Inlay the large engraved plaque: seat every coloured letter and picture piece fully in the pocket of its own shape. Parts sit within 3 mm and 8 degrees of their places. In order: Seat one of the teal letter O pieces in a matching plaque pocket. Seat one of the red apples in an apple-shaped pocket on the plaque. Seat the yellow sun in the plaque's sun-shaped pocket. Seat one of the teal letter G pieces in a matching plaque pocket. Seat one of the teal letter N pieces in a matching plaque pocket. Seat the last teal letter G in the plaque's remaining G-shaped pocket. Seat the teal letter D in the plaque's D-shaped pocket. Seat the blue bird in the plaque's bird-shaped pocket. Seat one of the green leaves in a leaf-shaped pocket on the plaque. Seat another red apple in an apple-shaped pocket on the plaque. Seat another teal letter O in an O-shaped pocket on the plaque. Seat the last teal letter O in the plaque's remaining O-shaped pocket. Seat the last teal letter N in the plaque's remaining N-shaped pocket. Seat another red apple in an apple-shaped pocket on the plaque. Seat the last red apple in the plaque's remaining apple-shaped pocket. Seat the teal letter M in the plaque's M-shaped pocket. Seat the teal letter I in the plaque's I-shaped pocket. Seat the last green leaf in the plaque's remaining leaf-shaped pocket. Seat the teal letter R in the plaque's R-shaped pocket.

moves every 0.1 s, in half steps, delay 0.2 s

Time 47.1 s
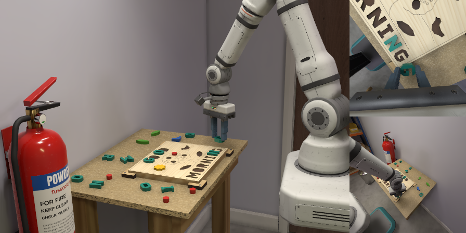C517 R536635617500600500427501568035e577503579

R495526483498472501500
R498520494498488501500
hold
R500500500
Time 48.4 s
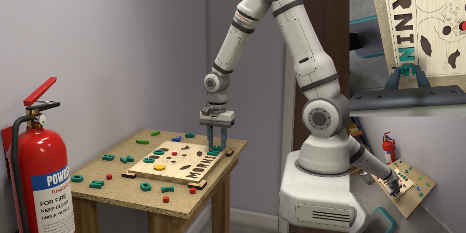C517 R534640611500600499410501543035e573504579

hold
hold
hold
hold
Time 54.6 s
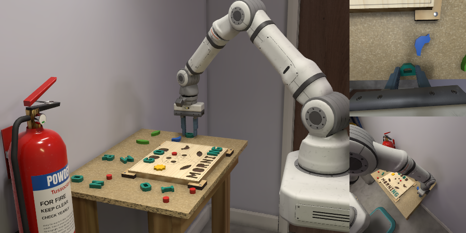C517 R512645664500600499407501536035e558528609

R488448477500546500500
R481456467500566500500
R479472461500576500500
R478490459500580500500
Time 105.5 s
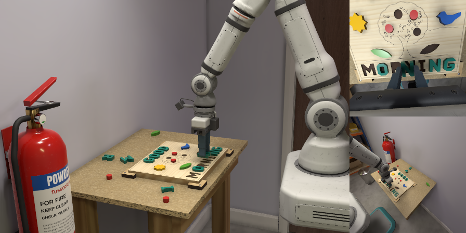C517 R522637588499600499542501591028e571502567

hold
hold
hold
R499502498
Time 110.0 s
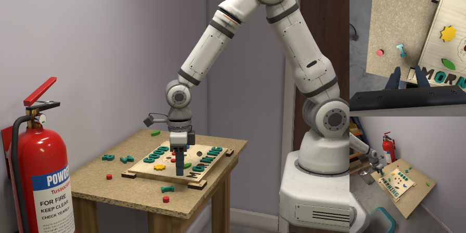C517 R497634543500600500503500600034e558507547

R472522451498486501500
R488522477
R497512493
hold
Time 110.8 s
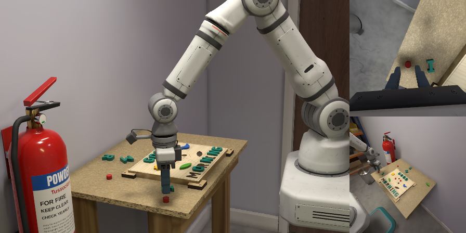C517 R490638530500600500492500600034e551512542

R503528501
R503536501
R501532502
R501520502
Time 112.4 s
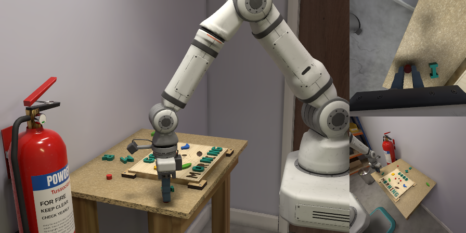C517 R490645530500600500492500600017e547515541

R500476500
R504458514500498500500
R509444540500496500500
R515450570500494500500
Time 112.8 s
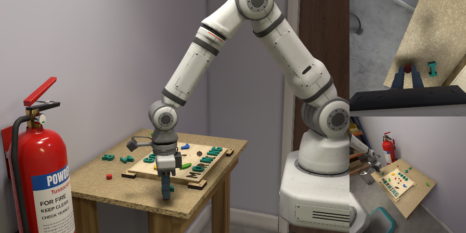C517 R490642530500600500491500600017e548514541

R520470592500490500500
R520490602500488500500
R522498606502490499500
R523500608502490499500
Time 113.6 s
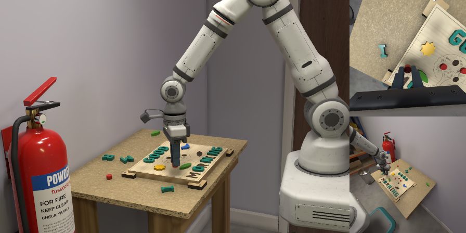C517 R498634567500600499478501598017e558507558

R523500608502490499500
R522502606502490499500
R521508600500490500500
R516516578500492500500
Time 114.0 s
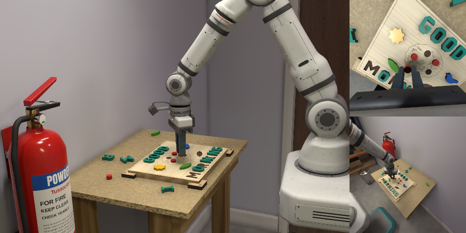C517 R502634589500600499471501596017e560507567

R509524546
R503524518503498501500
hold
hold
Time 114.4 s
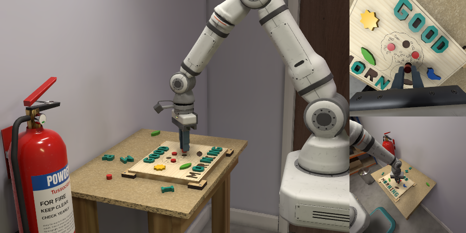C517 R505638603500600499467501594017e559509576

hold
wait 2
R500502500
R499506498
R499508498
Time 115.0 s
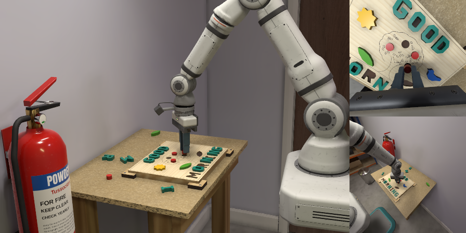C517 R505639603500600500466500594017e559510576

R500510500
R500508500
hold
R500504500
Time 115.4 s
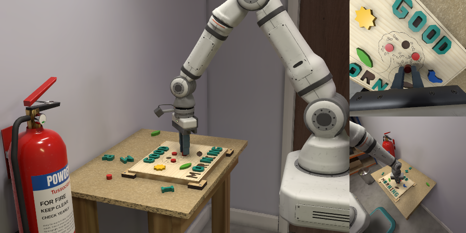C517 R505641603500600499466500594017e558511576

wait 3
R500502500
R501502502
R499502503
hold
R500504500
hold
hold
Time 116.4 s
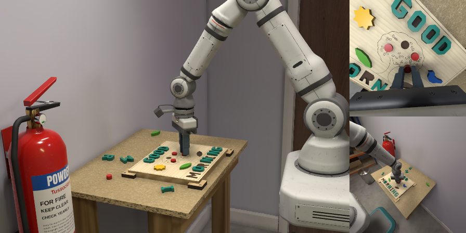C517 R505641603500600499466500594017e557511577

hold
R500502500
R500506500
R500506500
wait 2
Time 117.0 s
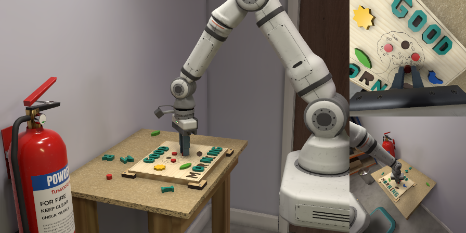C517 R505642603500600500466500594017e557511577

R502504499499500498510
R502504499499500498507
hold
hold
R499494498
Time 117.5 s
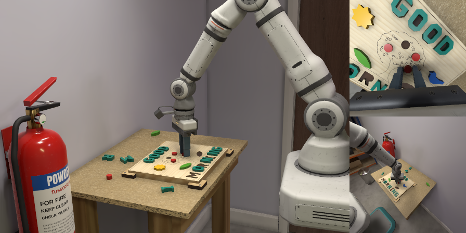C517 R505642603501600499466501594027e556511577

R497480499
R491466495
R466460482
R436464467
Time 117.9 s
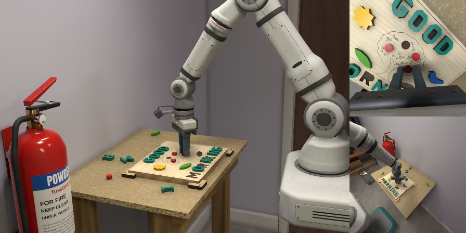C517 R505641603500600499466501594024e557511577

R411478456
R404492450
R401500447
R401502447
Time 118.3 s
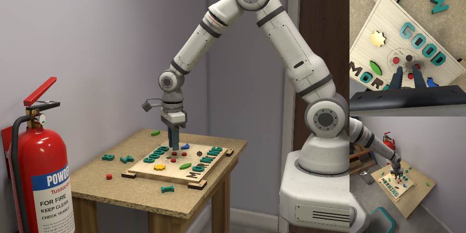C517 R491634595501600499466501594024e552513571

R401500447501500502500
R402500449
R402500449
R403502448
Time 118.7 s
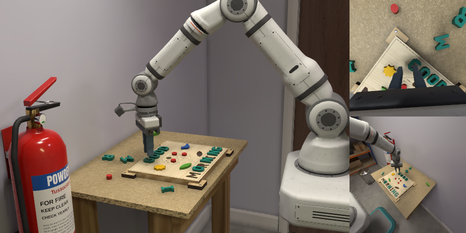C517 R471634585501600500466500594024e540521567

R406506449
R417512455
R442522471
R469524483
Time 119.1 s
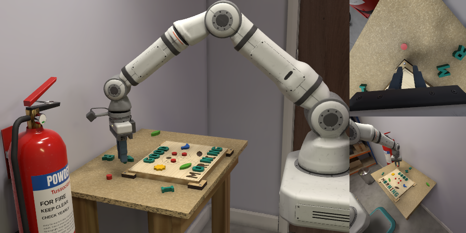C517 R451634574501600500466500594024e529532562

R489516494
hold
hold
hold
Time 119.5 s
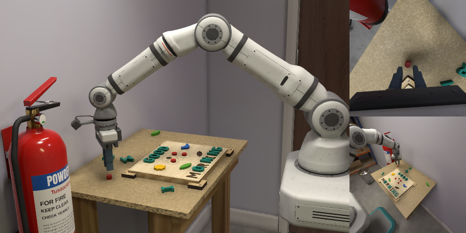C517 R445638571501600500466500594024e525536561

hold
R500512500500500500506
R502526499
R502534499
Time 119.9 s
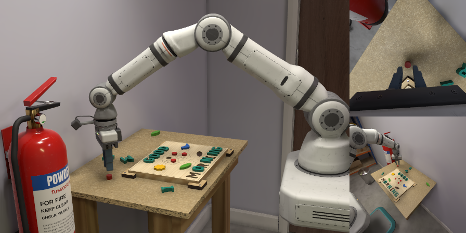C517 R445638571500600500466500594024e525536561

R500532500
R500520500
hold
hold
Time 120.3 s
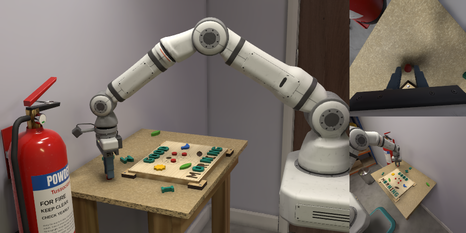C517 R445645571501600500466500594030e523539562

hold
hold
R500500500500500500471
hold
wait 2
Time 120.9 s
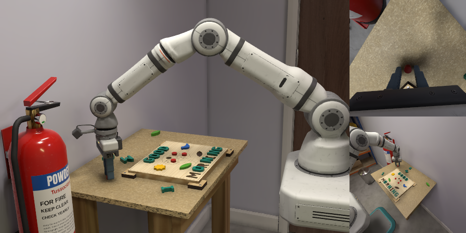C517 R445645571500600500466500594023e523539562

hold
hold
R500490500
R503474501
R515456509
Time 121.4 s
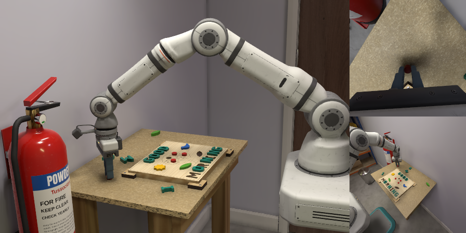C517 R445645571500600500466500594016e523539562

R538444523
R564452538
R586472548
R595490555
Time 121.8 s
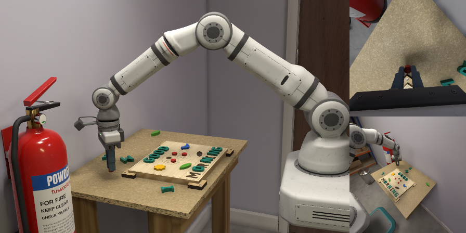C517 R448638573500600500466500594016e528533562

R596496556
R596498556
R598500556
R595502555
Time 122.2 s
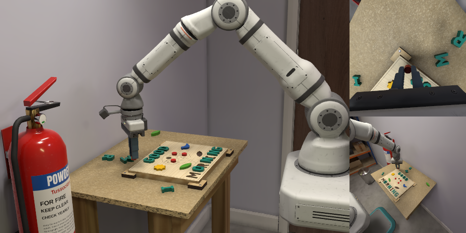C517 R469634585500600500466500594016e542519568

R589506551
R571516539
R543526523
R517524510
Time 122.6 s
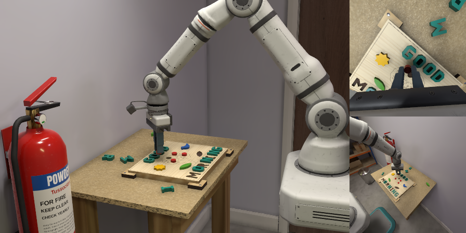C517 R488635596500600500466500594017e552513573

hold
R501502502
hold
hold
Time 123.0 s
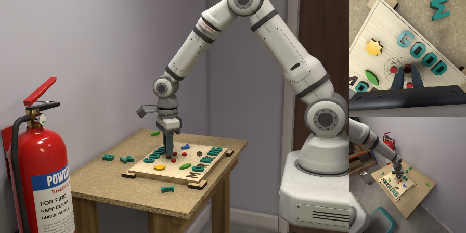C517 R492639598500600500466500594017e551514574

R500500500
R502502499
R502506499
R502510499
R503510501
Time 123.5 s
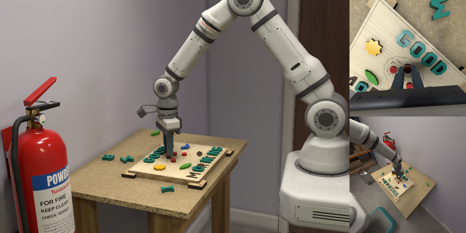C517 R492639598500600500466500594017e551514574

hold
hold
R500502500
hold
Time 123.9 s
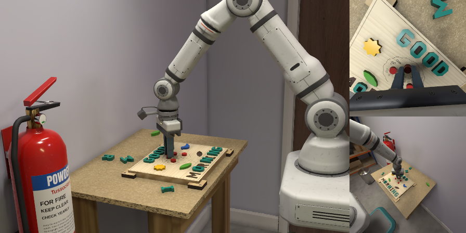C517 R492641598500600500466500594017e550515574

hold
hold
R499502498
R497502499
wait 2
R500502500
hold
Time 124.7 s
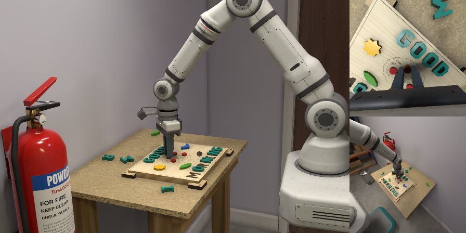C517 R492641598500600500466500594017e550515574

hold
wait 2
R500504500
R500508500
hold
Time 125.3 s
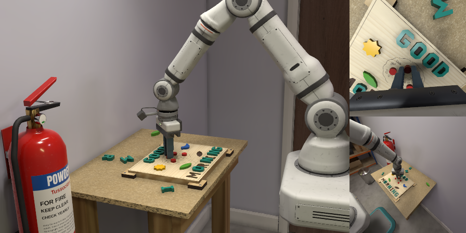C517 R492641598500600500466500594017e550515575

hold
R500502500500500500510
R500502500500500500509
hold
hold
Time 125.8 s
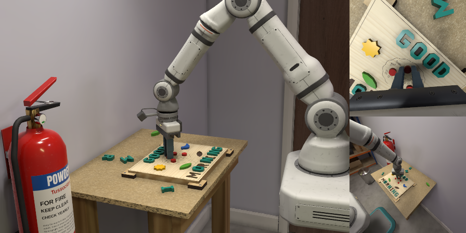C517 R492642598500600500466500594017e549515575

hold
hold
R500494500
R498478501
R486464504500498500500
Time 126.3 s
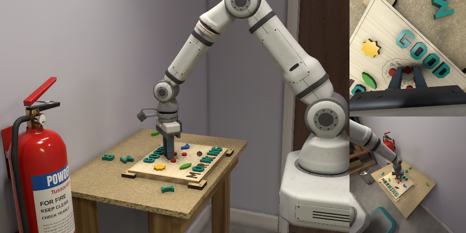C517 R492642598500600500466500594026e549515575

R455460513500492500500
R423466523500488500500
R399482528500486500500
R393496529500484500500
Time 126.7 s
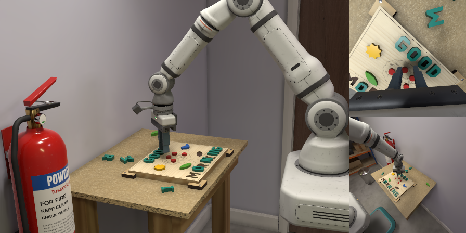C517 R486635600500600500463500593026e550515574

R394508528500484500500
R409514526500486500500
R438522518501490502500
R467524510501494502500
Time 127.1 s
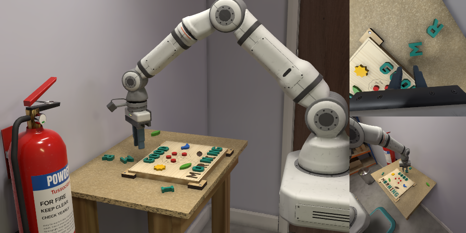C517 R462635606501600499452501588026e536528578

R488516503
hold
hold
hold
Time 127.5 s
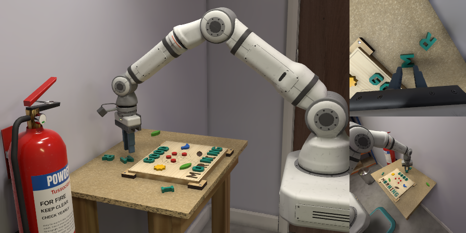C517 R458638608501600500450501586026e532533580

hold
R500500500500500500521
hold
hold
hold
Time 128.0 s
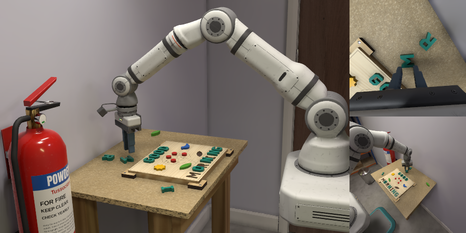C517 R458638608500600500450500586033e532533580

hold
hold
R500502500
R500514500
R500528500
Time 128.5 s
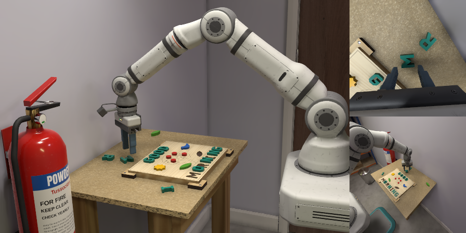C517 R458639608500600500450500586047e532533580

R500534500
R500530500
hold
hold
